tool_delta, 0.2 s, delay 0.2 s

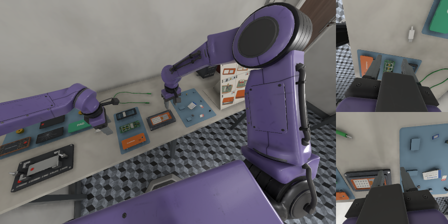R 17 516 422, 0 100 0, 87 0 50, 46. L -292 487 260, 0 100 0, -40 0 91, 57. Base. Head -17 54. Camera 1412, 0 81 58, 100 0 0

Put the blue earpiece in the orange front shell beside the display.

R551581504500500484491 L501500500 B500500500
